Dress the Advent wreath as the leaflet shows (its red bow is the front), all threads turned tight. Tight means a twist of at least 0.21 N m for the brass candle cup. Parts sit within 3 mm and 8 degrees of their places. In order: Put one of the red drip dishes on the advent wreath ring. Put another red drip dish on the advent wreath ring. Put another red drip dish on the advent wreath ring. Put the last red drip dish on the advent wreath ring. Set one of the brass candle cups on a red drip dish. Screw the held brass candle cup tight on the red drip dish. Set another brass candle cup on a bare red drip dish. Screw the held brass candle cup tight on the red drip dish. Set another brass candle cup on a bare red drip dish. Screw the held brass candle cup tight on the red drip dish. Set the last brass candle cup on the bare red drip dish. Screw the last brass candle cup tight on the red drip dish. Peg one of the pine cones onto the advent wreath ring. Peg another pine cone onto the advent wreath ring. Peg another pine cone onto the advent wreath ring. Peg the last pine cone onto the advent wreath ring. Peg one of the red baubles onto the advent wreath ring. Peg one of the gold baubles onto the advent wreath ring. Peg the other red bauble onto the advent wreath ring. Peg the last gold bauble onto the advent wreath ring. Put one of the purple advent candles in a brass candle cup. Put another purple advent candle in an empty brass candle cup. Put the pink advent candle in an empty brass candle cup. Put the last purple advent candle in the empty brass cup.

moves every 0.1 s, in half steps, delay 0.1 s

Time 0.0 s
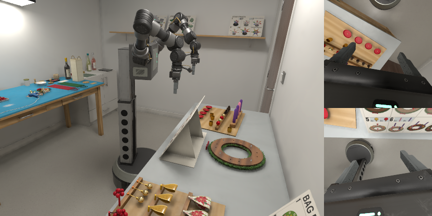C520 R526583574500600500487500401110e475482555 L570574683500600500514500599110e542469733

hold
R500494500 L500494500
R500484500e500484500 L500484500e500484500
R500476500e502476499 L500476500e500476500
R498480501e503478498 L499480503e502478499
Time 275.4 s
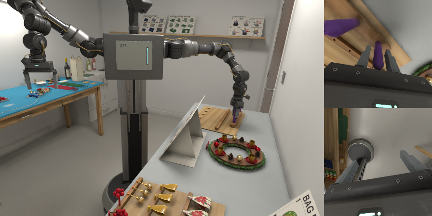C520 R357564498500600500401500484110e325463541 L639635598500600500507500400037e610520629

L498500501500500500463
hold
L500500500
hold
hold
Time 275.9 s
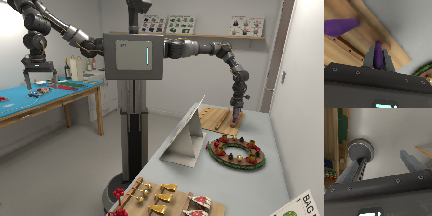C520 R357564498500600500401500484110e325463541 L639635598500600500507500400020e610520629

hold
L500478500
L499454498
L498426487500502500500
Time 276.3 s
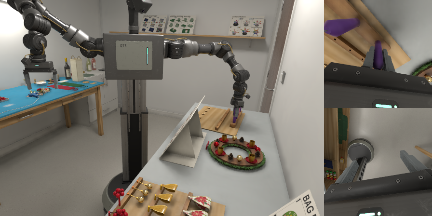C520 R357564498500600500401500484110e325463541 L639633598500600500507500400020e610519629

L495412469500504500500
L490416440500504500500
L487434415500504500500e511500474
L486458396501506502500e523514453
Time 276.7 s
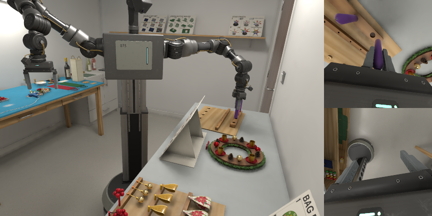C520 R357564498500600500401500484110e325463541 L638616590501600500505500400020e608514633

L484474387501506502500
L483484383500506500500
L483490386500506500500
L482494384
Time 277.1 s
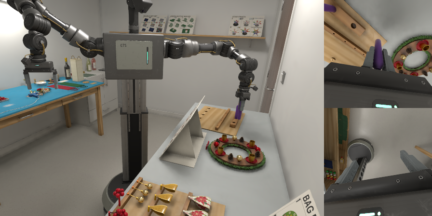C520 R357564497500600500401500484110e325463541 L635611568500600500501500400020e613517621

L481498387500504500500
L483500386500506500500
L484500385500506500500
L484500385500506500500
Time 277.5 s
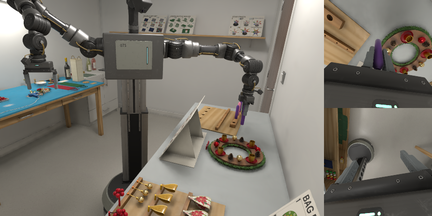C520 R357564498500600500401500484110e325463541 L632611545500600500497500400020e617521602

L482500384499506498500
L481500387
L481498387499504498500e485506389
L483500386500506500500e476492381
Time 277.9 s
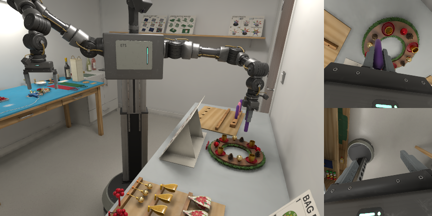C520 R357564498500600500401500484110e325463541 L628611521500600500494500400020e617525580

L483498383500506500500e465480379
L483500386500506500500e457478378
L484500387499506498500e446484383
L486502386e434498374
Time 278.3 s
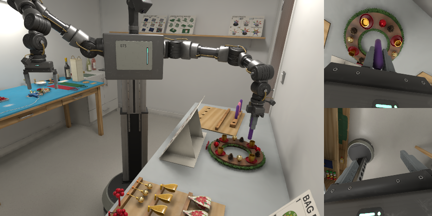C520 R357564498500600500401500484110e325463541 L625611498499600500490500401020e610522556

L486508394499504498500
L487526422499504498500
L492540456499504498500
L499530486
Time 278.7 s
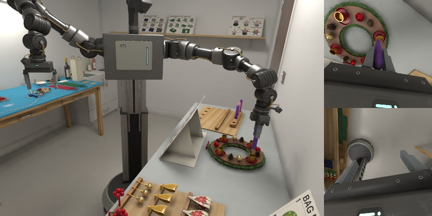C520 R357565497500600500401500484110e325463541 L622614479500600500487500401020e596524532

L502512499
hold
hold
hold
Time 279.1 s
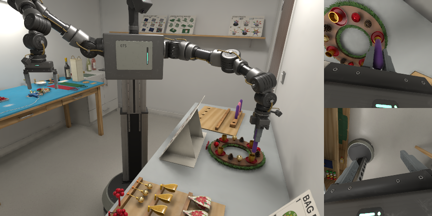C520 R357564498500600500401500484110e325463541 L622617478500600499486499401020e593527529

L496514501
L494526502
L497530502
L500524503
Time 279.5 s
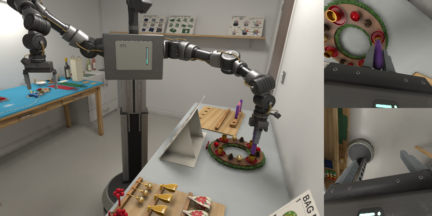C520 R357564497500600500401500484110e325463541 L621620478500600500486500401020e593529529

L501522502
L500518500
L500520500
L500520500
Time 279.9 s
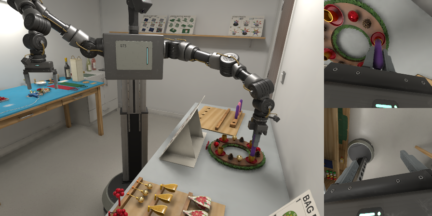C520 R357564498500600500401500484110e325463541 L621625479500600499486499401020e592532528

L500516500
L500512500
hold
hold
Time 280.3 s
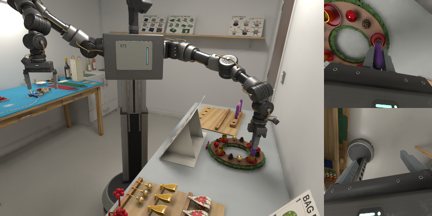C520 R357564498500600500401500484110e325463541 L621628478500600499486499401020e590535527

hold
hold
L501502502501500502514
hold
hold
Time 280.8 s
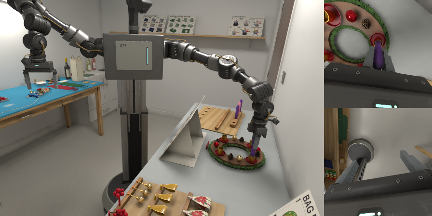C520 R357564498500600500401500484110e325463541 L621628479500600500486500401022e590535527

hold
L499496498
L500478500
L500458500
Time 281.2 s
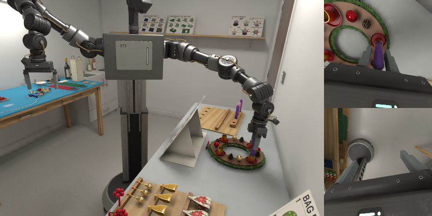C520 R357564498500600500401500484110e325463541 L621627479500600500486500401034e589535527

L500444500
L498438501
L500432503
L502430513500500500503
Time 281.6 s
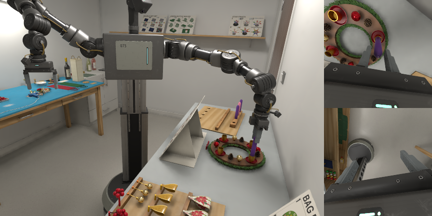C520 R357564498500600500401500484110e325463541 L621616479500600500486500401034e593528529

L509438546e550446565
L518450581e570448598
L523470605
L524486617
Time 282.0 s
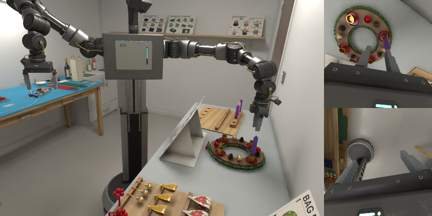C520 R357565497500600500401500484110e325463541 L624604489500600500486500401037e603518541

L524496617
L523500612
L522500611
L523500612
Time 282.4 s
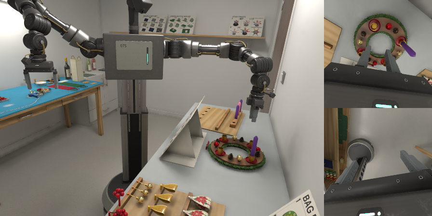C520 R357564498500600500401500484110e325463541 L629603513500600499486499401037e614516566

L524500614
L524500614
L523500612
L524500614
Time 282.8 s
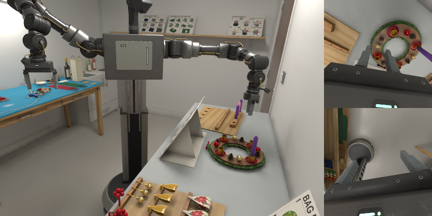C520 R357564498500600500401500484110e325463541 L634603538500600499486499401037e618520594

L524500614
L522500613
Re498500501 L522500613e482502593
Re498500501 L523502615e478486588
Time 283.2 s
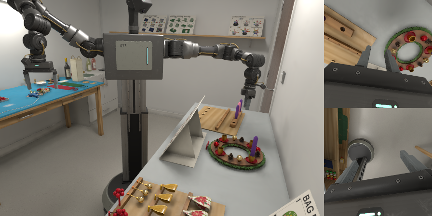C520 R357564498500600500401500484110e325463541 L639603562500600499486499401037e615523615

Re500498500 L524500614e475470581
L525500611e473460575
L525500611e472446566
L523502612e472442556
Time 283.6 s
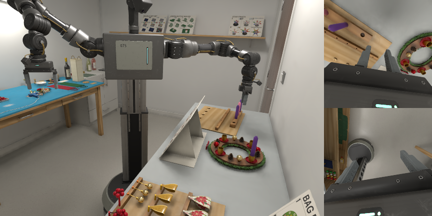C520 R357564498500600500401500484110e325463541 L643604582500600500486500401037e611518627

L524504614
L523510612
L521526606
L521540599
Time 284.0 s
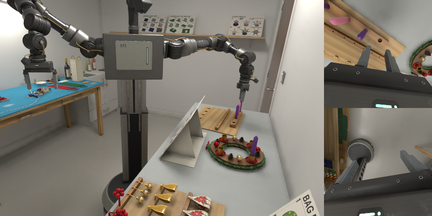C520 R357564498500600500401500484110e325463541 L648605605500600500486500401037e606509638

L516552568
L509554538e501528504
L503536510
hold
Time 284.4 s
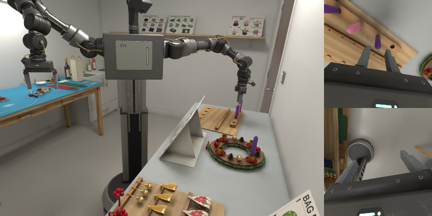C520 R357564498500600500401500484110e325463541 L650615617499600500486499401037e604511641

L500500500502500499500
L498498501
hold
L498504501
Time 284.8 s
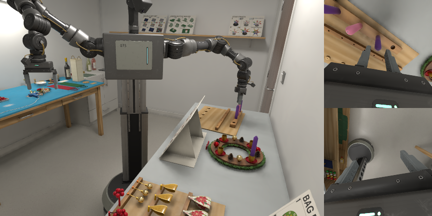C520 R357564498500600500401500484110e325463541 L650616617500600500486500401037e604513641

L496510501
L494526499
L496552501
L500570500
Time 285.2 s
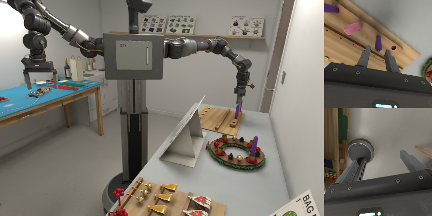C520 R357564498500600500401500484110e325463541 L649620617500600500486500401037e604514641

L500578500
L500566500
L500540500
L500518500
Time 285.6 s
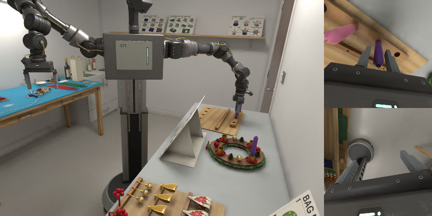C520 R358564498500600500401500484110e325463541 L650634617500600500486500401037e607520635

hold
hold
hold
L500500500500500500463
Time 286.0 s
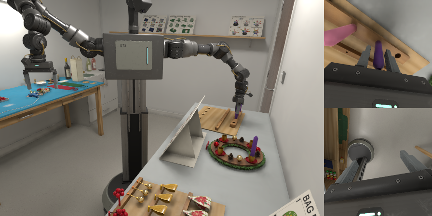C520 R357564498500600500401500484110e325463541 L649635617500600500486500401037e608522634

hold
hold
L500500500
hold
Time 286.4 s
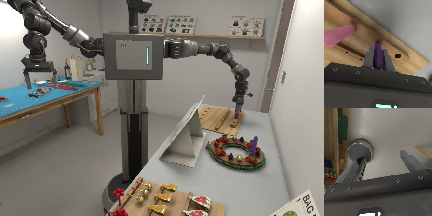C520 R357564498500600500401500484110e325463541 L649635617500600500486500401020e608522634

hold
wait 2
L500480500
L499458498e492482523
Re500502500 L496430491500498500500e486470528
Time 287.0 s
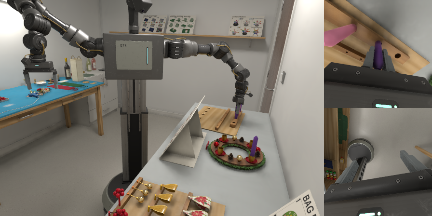C520 R357564498500600500401500484110e325463541 L650634617500600500486500401020e608521635

L497416475500496500500e488462521
L492418449500492500500e495470506
L490434423500492500500
L489454404501492502500
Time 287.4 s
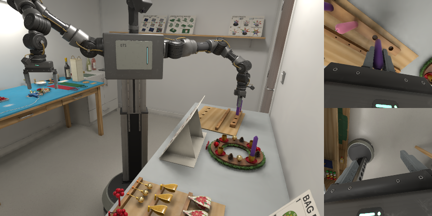C520 R357564498500600500401500484110e325463541 L649619612501600500489500401020e605514639

L489468394501492502500
L488482390500490503500
L488490390498492501500
L486494391500492500500
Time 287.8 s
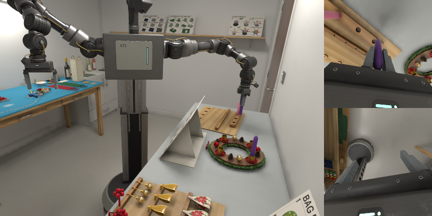C520 R357564498500600500401500484110e325463541 L646611589500600500496500400020e611515628

L486496391500492500500
L485498389500490500500
L488500390500490500500
L488500390500492500500
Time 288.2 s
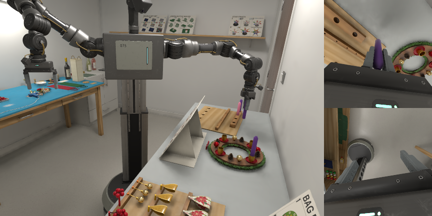C520 R357564498500600500401500484110e325463541 L644610569500600500501500400020e615517617

L487500388500492500500
L486500391500492500500
L486500391499492498500
L486500391499492498500
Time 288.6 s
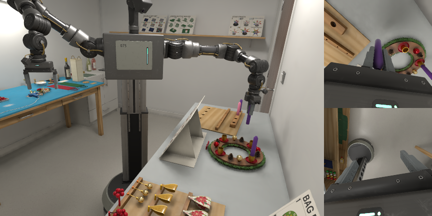C520 R357564498500600500401500484110e325463541 L642611547500600500507500400020e617522599

L486500391502492499500e495512392
L488504392500492500500e489508391
L488510397499492498500e484502395
L491526427499492498500
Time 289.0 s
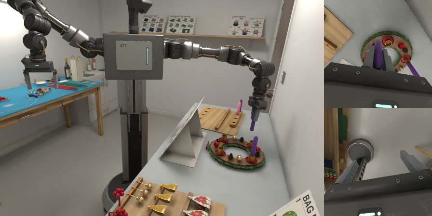C520 R357564498500600500401500484110e325464541 L639611525500600500513500401020e616525578

L496534461499494498500
L500528493
L500512500
hold
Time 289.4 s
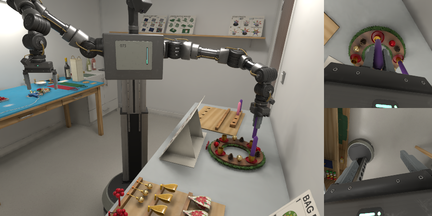C520 R357565497500600500401500484110e325463541 L638617514500600500517500401020e614527566

hold
hold
hold
L497512500
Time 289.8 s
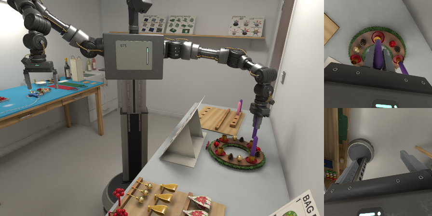C520 R357564498500600500401500484110e325463541 L638617515500600500517500401020e614527567

L496526501
L496530501
L498524501
L500520500
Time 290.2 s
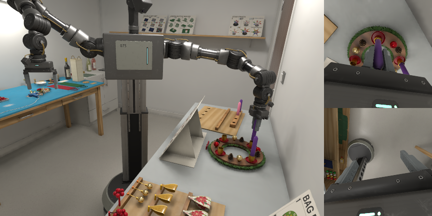C520 R357564498500600500401500484110e325463541 L637621515500600500517500401020e613529566

L498520501
L500520500
L500518500
L500516500
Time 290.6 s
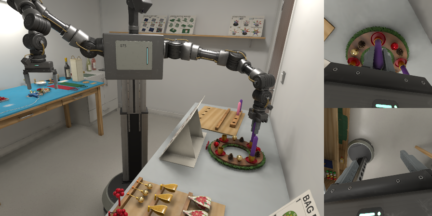C520 R357564498500600500401500484110e325463541 L637626515500600500517500401020e613531565

L500512500
L500506500
hold
hold
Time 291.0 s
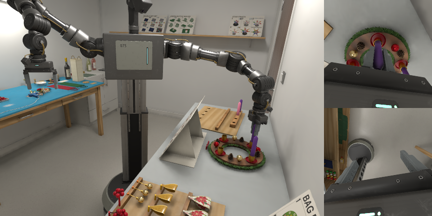C520 R357564498500600500401500484110e325463541 L637627515500600500517500401020e612532564

hold
L500502500501500502514
hold
hold
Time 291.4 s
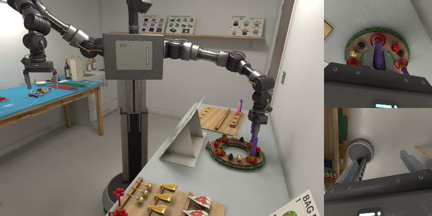C520 R357564498500600500401500484110e325463541 L637628515500600500517500401028e612532564

hold
L498496501
L498478501
L500456500
L502442499
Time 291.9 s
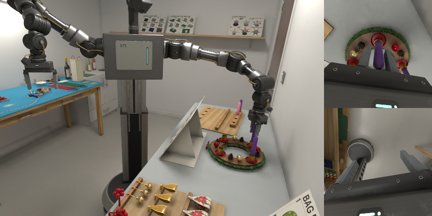C520 R357564498500600500401500484110e325463541 L637626515500600500517500401034e613532564

L501436502
L500430507
L503426518500500500503e510456530
Re501498502 L511436552500500497500e514454556
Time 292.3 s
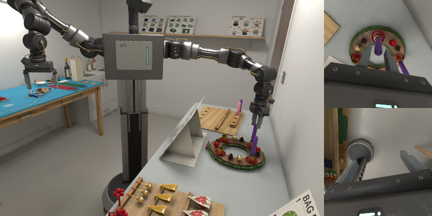C520 R357564498500600500401500484110e325463541 L637614515500600500517500401034e614526568

L518454589502498496500e518468589
L522476613502498496500
L524490619500500497500
L524498619500500497500
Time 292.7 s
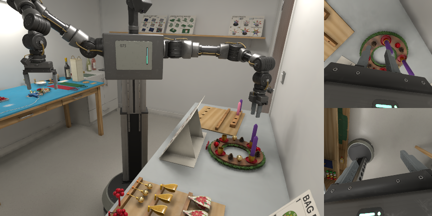C520 R357564497500600500401500484110e325463541 L640604530503600500518500402037e617520584

L524500617502500496500
L523500615502500496500
L521500616502500496500
Re502500499 L524500619501500494500e480488597
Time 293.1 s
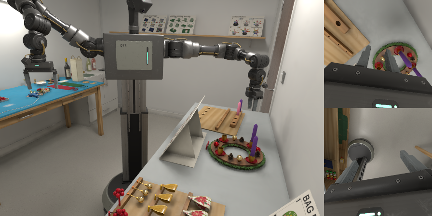C520 R357564498500600500401500484110e325463541 L645603554505600501518500402037e617521606

Re502500499 L524500619501500494500e477470589
L525500618e473454582
L525498618501500494500e470452574
L523498615501500494500e468464571
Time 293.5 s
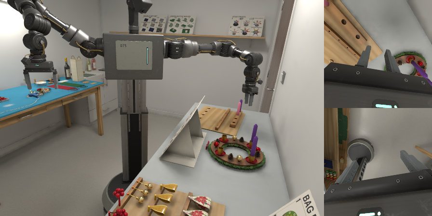C520 R357564498500600500401500484110e325463541 L650604578508600502517500402037e612516625

L523498615501500494500e467476567
L524500617e468486561
L524502619502500496500e467486557
L524506619501500494500e468488551
